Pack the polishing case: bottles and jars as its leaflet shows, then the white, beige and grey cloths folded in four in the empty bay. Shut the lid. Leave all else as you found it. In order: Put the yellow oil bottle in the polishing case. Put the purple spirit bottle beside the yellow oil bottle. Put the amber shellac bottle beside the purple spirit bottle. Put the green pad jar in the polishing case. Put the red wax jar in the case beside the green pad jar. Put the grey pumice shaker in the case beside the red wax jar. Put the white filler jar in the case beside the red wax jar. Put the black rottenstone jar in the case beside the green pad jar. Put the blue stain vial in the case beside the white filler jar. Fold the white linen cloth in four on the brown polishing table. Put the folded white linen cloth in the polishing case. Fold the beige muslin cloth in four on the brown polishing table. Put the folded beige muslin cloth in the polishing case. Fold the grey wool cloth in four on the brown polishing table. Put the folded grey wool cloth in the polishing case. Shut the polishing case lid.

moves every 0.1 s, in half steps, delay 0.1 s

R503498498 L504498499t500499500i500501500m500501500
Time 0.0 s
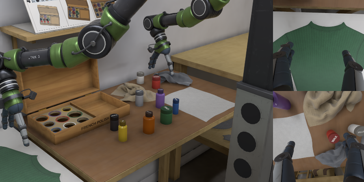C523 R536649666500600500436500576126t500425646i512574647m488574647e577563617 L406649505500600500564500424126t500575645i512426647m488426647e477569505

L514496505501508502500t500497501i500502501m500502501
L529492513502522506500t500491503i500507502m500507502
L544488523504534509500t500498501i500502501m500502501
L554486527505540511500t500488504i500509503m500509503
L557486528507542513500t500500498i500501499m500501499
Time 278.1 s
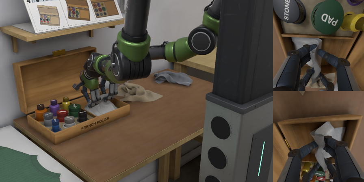C523 R470664610484599503569513429000t500494642i512506645m488506645e566582559 L455663595498598517431486571000t500506640i512489645m488491644e500584496

R466536537 L466536537
R472530531 L472532531
R477524525 L477526525
R486514515 L486514515
L495506506
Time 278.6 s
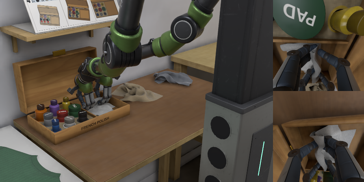C523 R464671618484599503569513429000t500494642i512506645m488506645e551574568 L448671602498598517431486571000t500506640i512489645m488491644e494579509

hold
hold
hold
hold
L500498500
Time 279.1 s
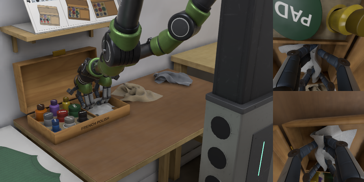C523 R463671618483599503569514429000t500494642i512506645m488506645e549572569 L447671603498598517431486571000t500506640i512489645m488491644e493578511

hold
hold
hold
R504496498 L501496499
hold
hold
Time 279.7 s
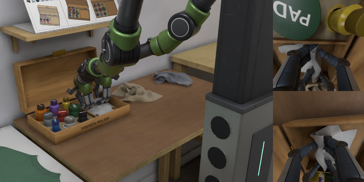C523 R463671618483599503569514429000t500494642i512506645m488506645e549572569 L447671603498598517431486571000t500506640i512489645m488491644e493578511

hold
R506500503 L501500501t500483491i500518491m500517492
R506502505500498503500t500515492i500488494m500487493 L503504503t500484492i500517492m500516493
R503504506t500501500i500499499m500499499 L503504503t500490496i500512495m500511496
R502504504t500491503i500507501m500507501 L501506501t500503502i500501499m500499500
Rt500485503i500513501m500513501 Lt500513504i500493501m500492501
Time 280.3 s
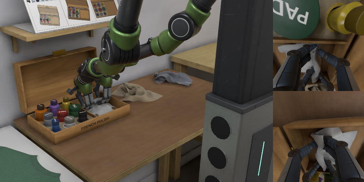C523 R463672619483598503569514429000t500494642i512507645m488507645e549572570 L447672603498598517431486571000t500506641i512489645m488491645e492578512

R500502500t500488503i500509502m500510502 L499502501t500514505m500491502
Rt500489501i500511501m500511501 Lt500516504i500489502m500488502
R500498500t500496500i500505500m500505500 L499498501t500507501i500494501m500494500
R500498500t500495500i500508500m500506500 Lt500506500i500492501m500494500
R500494503i500507501 L499496501i500493501
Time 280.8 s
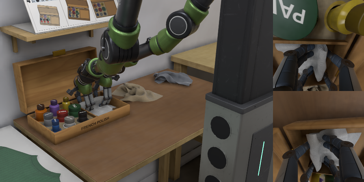C523 R463673619482598503569514429025t500478646i512519646m488520647e547570571 L447673604498598517431486571025t500523646i512481646m488480647e492577513

R500478503i500507501 L499480501t500502500i500493501
R500458503 L499460501i500494501
R504438498501500501500i500501500 L500438497501500501500i500497500
R510424495504500504500i500498500 L504424490503500503500i500501500
R524420489507500507500 L510420477507500507500
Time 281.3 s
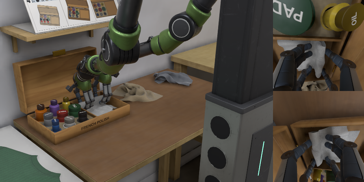C523 R462667620482598503569515429033t500475646i512526647m488524647e551573569 L446667605498598518431486571033t500525646i512474647m488477647e493578510

R536424484509500508500t500499500i500499500m500501500 L520424467509500508500t500501500m500499500
R554438479507500507500 L528440455507500507500
R567456477t500499500i500501500m500501500 L536456449t500501500i500499500m500498500
R577472478t500499500m500501500 L540472445
R581480480t500499500i500501500m500501500 L544480443t500501500m500498500
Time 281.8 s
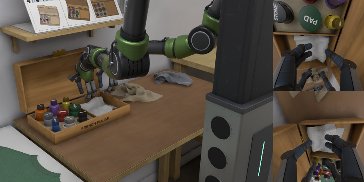C523 R470653617478597508568521430034t500474646i512525647m488525647e568582559 L450653598494597522432479570034t500526646i512475647m488476647e500584496

R584484479t500499500i500501500m500501500 L546484441
R585486478t500498500i500502500m500502500 L546486441t500502500i500499500
R585486478 L546486439m500499500
R585486478 L544486440i500498500m500499500
R583486478 L543486442t500501500m500499500
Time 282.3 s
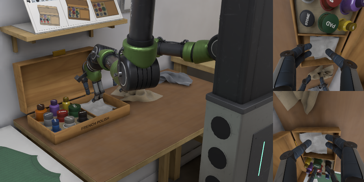C523 R487650613478597508568521430038t500472646i512527647m488527647e585587551 L459650586493597522432479570037t500528646i512474647m488474647e506587481

R577488478t500499500i500501500m500501500 L542486446m500499500
R567490483 L538488453
R555492485 L531492460
R535494491 L519494474
R518496495 L509498487
